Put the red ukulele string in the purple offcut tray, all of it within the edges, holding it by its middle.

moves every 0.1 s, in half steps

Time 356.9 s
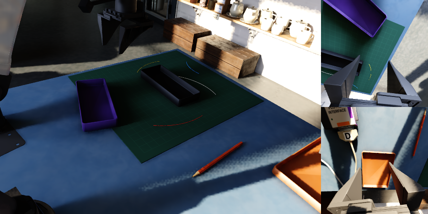C536 R580573315498600499427499568075 L472576415500600499426501567075

L500500500500500500470
L510500490502502498500
L525498477502504498500
L548500456504508496500
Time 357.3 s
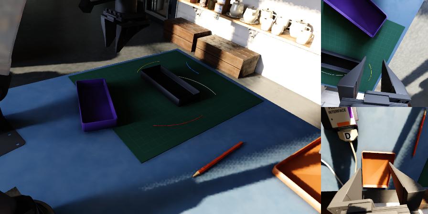C536 R580573315498600499427499568075 L473575414501600499426501568045

L573506435504514496500
L596510416506518496500
L608512407506520496500
L612516403506520498500
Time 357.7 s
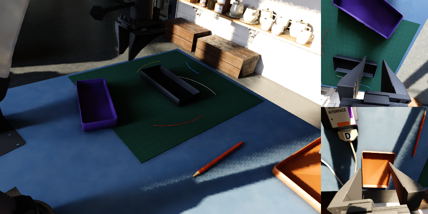C536 R580573315498600499427499568075 L485576401502600500435502576045

L614522403506520498500
L616526405506518498500
L613532401506518498500
L611536399506518498500
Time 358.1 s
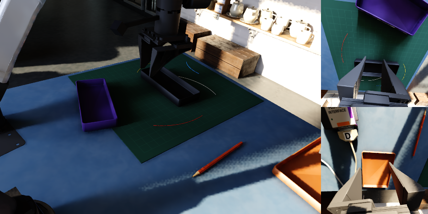C536 R580573315498600499427499568075 L500579386503600501445501584045

L609540401506518496500
L602548408506518496500
L592556418504516498500
L577558433504512498500
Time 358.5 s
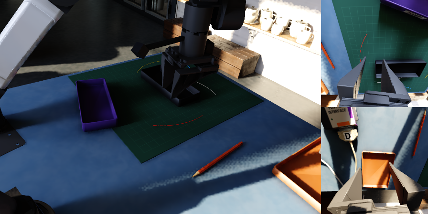C536 R580573315498600499427499568075 L514584372505600501455501589045

L562554451504508498500
L545544468504504498500
L533532483
hold
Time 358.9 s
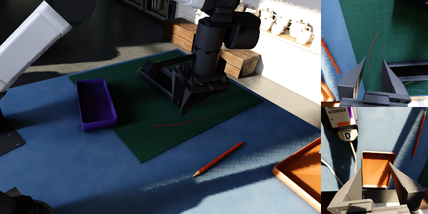C536 R580573315498600499427499568075 L519589366505600501459501591045

L520514501
hold
hold
L514514501502498500479
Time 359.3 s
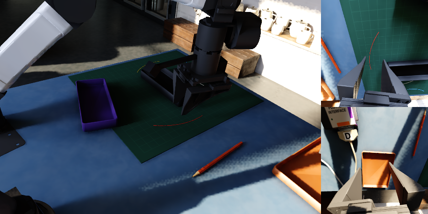C536 R580573315498600499427499568075 L520589366505600502459501591044

L518518495502496498500
L521524489
L517534483502494500500
L515542479500494500500
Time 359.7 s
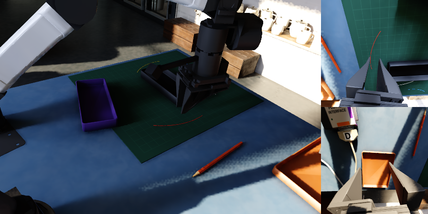C536 R580573315498600499427499568075 L521590365506600502458501591024

L507552480500494502500
L499558484498496506500
L493560488
L496554492496498504500
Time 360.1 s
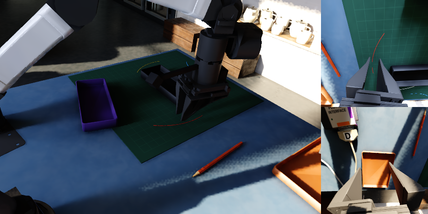C536 R580573315498600499427499568075 L521594364505600502457501590024

L500548492
L502546492
L502542492
L504538492496500500500
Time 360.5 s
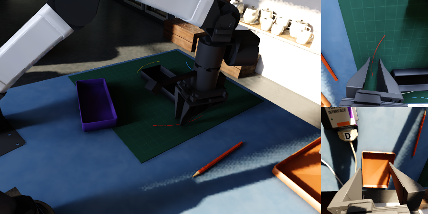C536 R580573315498600499427499568075 L521598364505600501457501590024

L502540492
L500540492
L500544494
L500548494
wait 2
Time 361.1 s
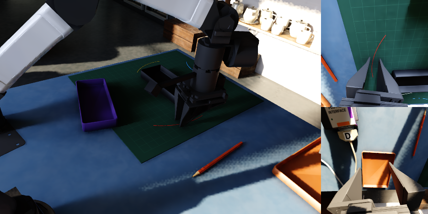C536 R580573315498600499427499568075 L521599364506600501457501590024

L500548492496500504476
hold
L498548496498500504500
hold
L498540496
L498502498498500502500
L500460500498500500500
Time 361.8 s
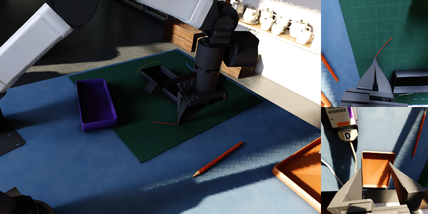C536 R580573315498600499427499568075 L521598363507600500457503590000

L500420502498500498500
L502390502498502494500
L502396500
L492424498
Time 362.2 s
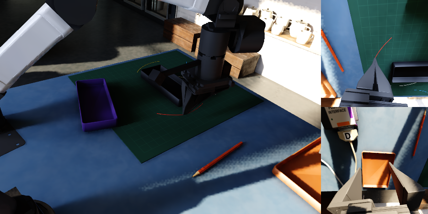C536 R580573315498600499427499568075 L524589364510599501457504590000

L482452497496502504500
hold
hold
hold
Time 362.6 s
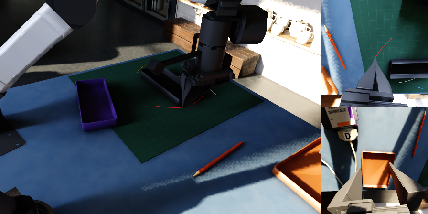C536 R580573315498600499427499568075 L522585364508600500456503590000

hold
hold
L490480506498490496500
L477476513498476494500
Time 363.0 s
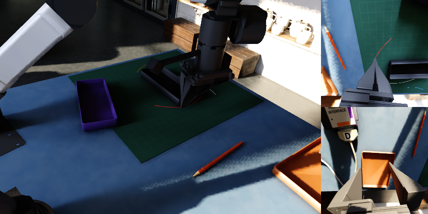C536 R580573315498600499427499568075 L521585364507600500456503590000

L457474522500456494500
L441470531500436492500
L432464537501422488500
L430464539503414486500
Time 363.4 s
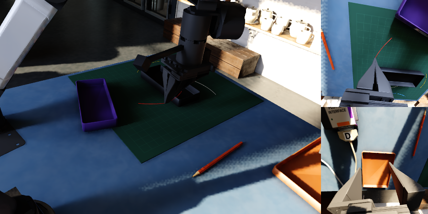C536 R580573315498600499427499568075 L510584367504600500437502577000

L426472539501410488500
L422480537501408488500
L422488535498406490500
L420494532498406490500
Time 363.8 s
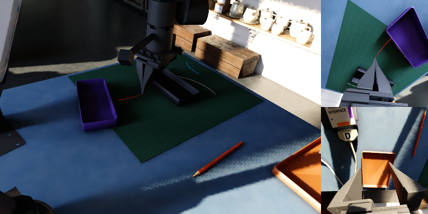C536 R580573315498600499427499568075 L496582372504600501412503547000

L423496531496406490500
L423500531497406488500
L423504531497406488500
L425510531497408488500
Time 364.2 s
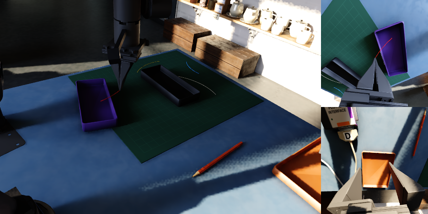C536 R580573315498600499427499568075 L482583376505600502400504509000

L431512529496412490500
L441514527496420490500
L453514522496432490500
L467512519498444490500
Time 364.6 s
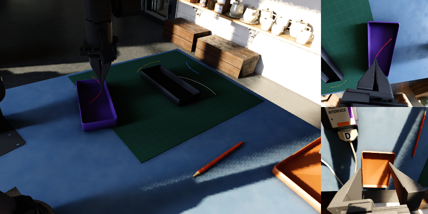C536 R580573315498600499427499568075 L471585379505600502404505474000

L481508513498460490500
L494502508500472490500
L502500506
hold
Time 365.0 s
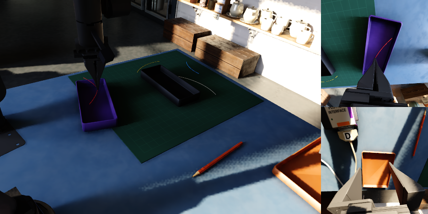C536 R580573315498600499427499568075 L469586380506600503408507462000

hold
hold
L508506498500494498500
L508514494500494502500
L510522492500492504500
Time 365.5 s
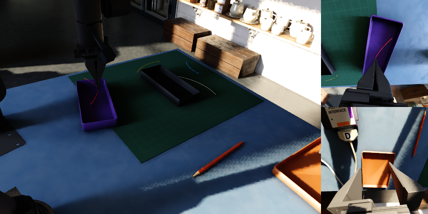C536 R580573315498600499427499568075 L469586381507600503408508461000

L508532490502492508500
L506544492
L502552496
L500554500
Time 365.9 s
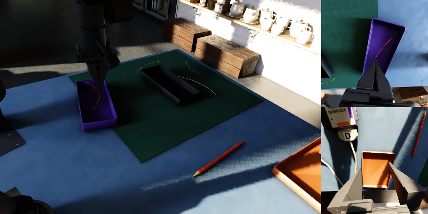C536 R580573315498600499427499568075 L470590379505600503409505459000

L500550504
L502544504
L504538504
L504534504
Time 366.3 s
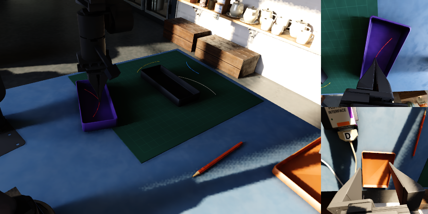C536 R580573315498600499427499568075 L470595379503600503409504459000

L504532504
hold
hold
hold
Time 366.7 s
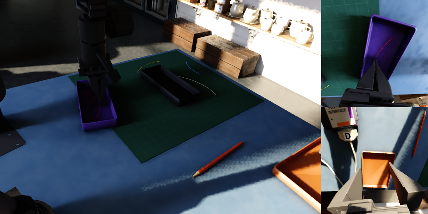C536 R580573315498600499427499568075 L470597379504600503409505458000

hold
hold
L496512500500498502516
hold
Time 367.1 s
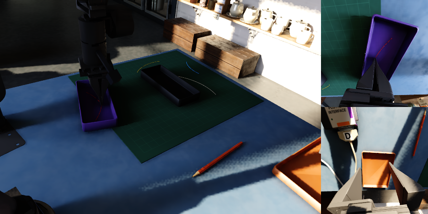C536 R580573315498600499427499568075 L471597379505600504409506458010

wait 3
L496496500
L498478500502498502500
L500448500502498500500
L500418500
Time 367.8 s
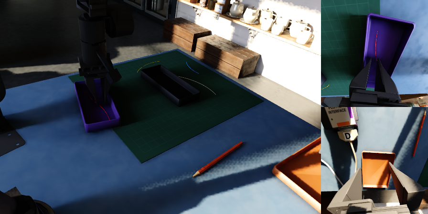C536 R580573315498600499427499568075 L470596379504600503409505458016

L502390502
L500374500504498496500
L492376496
L482390489
